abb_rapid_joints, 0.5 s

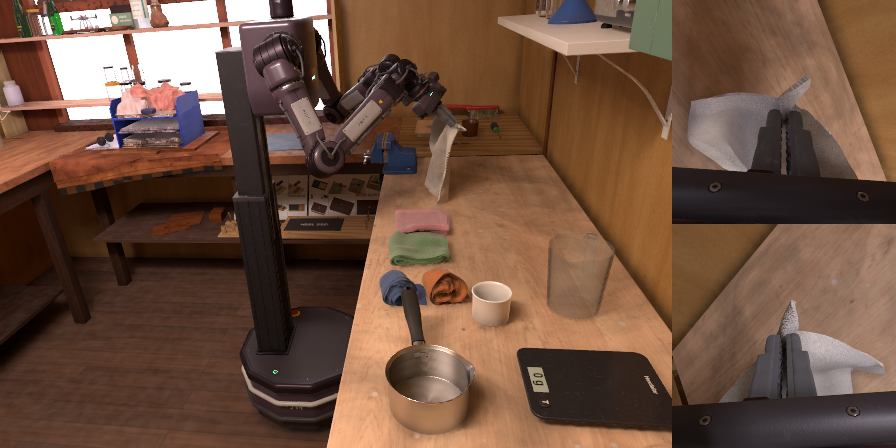R joints 22 17 -35 118 -4 -90 85, 555 -74 1144, 70 1 -71, -48 -73 -48, 4. L joints 14 26 -37 129 25 -90 75, 515 124 1139, 70 0 -72, 60 -55 58, 4. Torso joints 874. Base. Camera 406 -1594 1514, -13 90 -42, 99 11 -7
T_ROB_R: MoveAbsJ [21.7,16.8,-34.6,118.4,-3.8,-90.0,84.6], vmax, fine, tool0;
T_ROB_R: g_MoveTo 3.6;
T_ROB_L: MoveAbsJ [14.3,25.6,-36.7,128.6,25.4,-90.1,74.7], vmax, fine, tool0;
T_ROB_L: g_MoveTo 3.9;
Set_torso [873.8];
Set_base [0.0,0.0,0.0];

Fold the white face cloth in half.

T_ROB_R: MoveAbsJ [24.7,22.0,-37.4,124.9,0.6,-91.1,93.0], vmax, fine, tool0;
T_ROB_R: g_MoveTo 0.0;
T_ROB_L: MoveAbsJ [19.7,25.2,-36.0,128.1,20.9,-88.6,68.4], vmax, fine, tool0;
T_ROB_L: g_MoveTo 0.0;
